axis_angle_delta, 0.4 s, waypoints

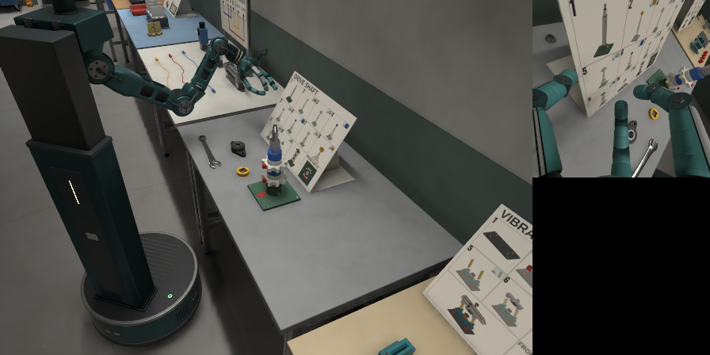R 409 -483 208, -37 -70 -61, -92 38 13, 53, tips 0 -70 152, 24 14 153, -7 4 152. Base. Camera -900 -857 839, 76 21 -62, 27 -96 1

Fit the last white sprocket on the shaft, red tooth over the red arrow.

position: 11.0 -2.7 -5.4; rotation: 0.01 -0.05 1.00 21.8; gripper: 5.3; thumb: 0.0 0.0 0.0; index: 0.0 0.0 0.0; middle: 0.0 0.0 0.0
base: 0.0 0.0 0.0
